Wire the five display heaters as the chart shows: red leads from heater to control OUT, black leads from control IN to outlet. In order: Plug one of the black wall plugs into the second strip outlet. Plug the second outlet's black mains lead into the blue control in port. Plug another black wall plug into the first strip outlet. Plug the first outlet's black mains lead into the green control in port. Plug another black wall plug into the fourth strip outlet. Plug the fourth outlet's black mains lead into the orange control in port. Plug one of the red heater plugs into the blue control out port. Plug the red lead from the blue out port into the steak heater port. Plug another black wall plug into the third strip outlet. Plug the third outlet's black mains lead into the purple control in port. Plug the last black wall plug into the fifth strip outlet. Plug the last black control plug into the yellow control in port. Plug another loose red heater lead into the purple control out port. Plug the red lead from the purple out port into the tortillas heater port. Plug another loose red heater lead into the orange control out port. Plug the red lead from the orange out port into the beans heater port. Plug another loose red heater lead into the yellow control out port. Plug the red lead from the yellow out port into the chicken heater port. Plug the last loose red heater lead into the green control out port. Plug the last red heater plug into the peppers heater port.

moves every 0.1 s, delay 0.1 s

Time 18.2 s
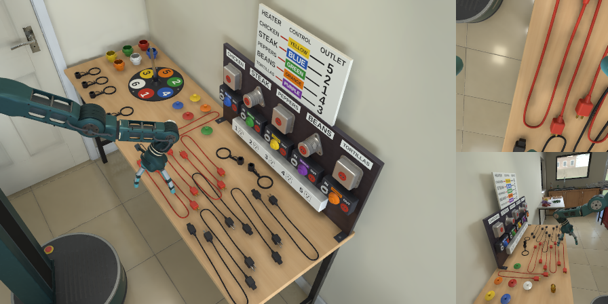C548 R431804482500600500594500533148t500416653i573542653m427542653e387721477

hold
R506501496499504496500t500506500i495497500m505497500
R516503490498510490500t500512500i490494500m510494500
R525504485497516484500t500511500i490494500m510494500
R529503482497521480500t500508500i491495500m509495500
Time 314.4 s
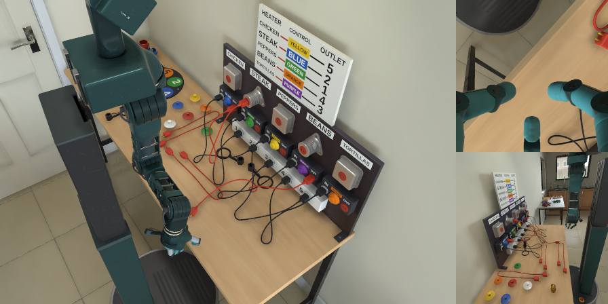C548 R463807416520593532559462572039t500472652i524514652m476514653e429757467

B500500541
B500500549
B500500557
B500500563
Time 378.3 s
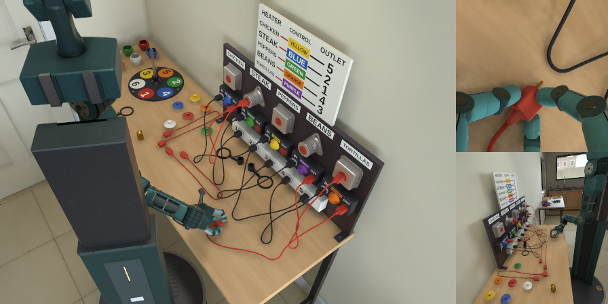C548 R492829450559577526568470433023t500477651i513507652m480511652e412760449

R499501500501501494500
R499501500503501491500
R498501500503501489500m502499500
R499501500503501489500t500502500
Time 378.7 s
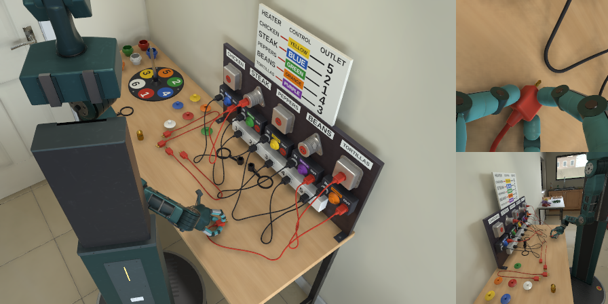C548 R492829450566570527564465432024t500477651i513508652m480512652e410760450

R499501500503501490500m502499499
R499501500502501492500m502499499
R499501500501500495500t500497501i498499500m500500501
Ri496498500m499500500
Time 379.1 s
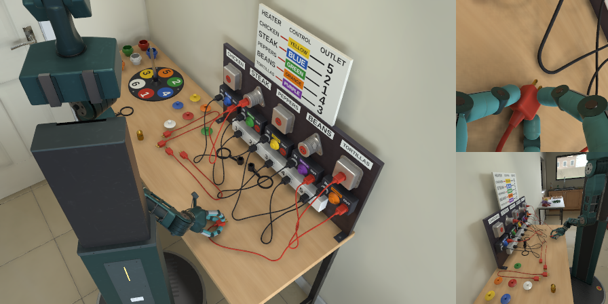C548 R492829450576559528558459430024t500477651i513508652m480512652e407760451

hold
Ri496498500
Ri496498500
Ri496498500
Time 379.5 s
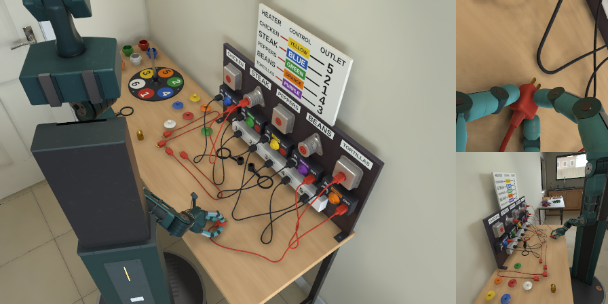C548 R492829449576558529558459430022t500476651i509505653m479512652e407760451

Rt500504499i492496495m508495497
Rt500512495i484491488m517490492
R500500500t500510496i486492490m514492493
R500496500t500510496
R499492501t500511495m513492493
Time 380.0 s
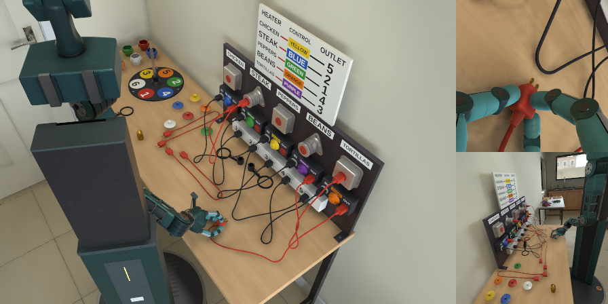C548 R492828449576558529558459430017t500477651i506503650m482510651e407760451

R500487501t500512495m514492493
R500484500i492495495
R500489500i492495495
R500496500m513491493
